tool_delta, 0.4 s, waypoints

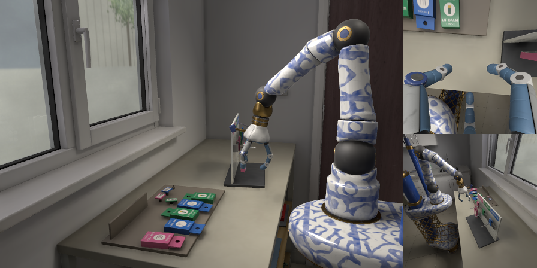R 173 359 1151, -19 98 4, 67 10 74, 74, tips 0 -45 146, 39 22 146, -39 22 146. Base. Camera 1351, 0 21 98, 100 2 0

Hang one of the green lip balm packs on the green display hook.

R573385560473452503501t500500500i501500500m500500500 B500500500
